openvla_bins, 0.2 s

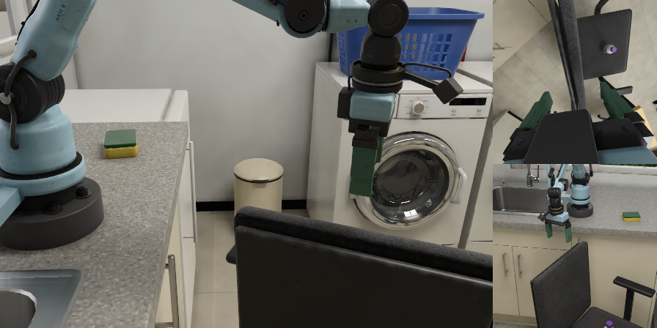R 172 7 642, 2 88 47, 37 -44 82, 94. Camera 1270, 1 -92 -40

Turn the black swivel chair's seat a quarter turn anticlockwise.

done
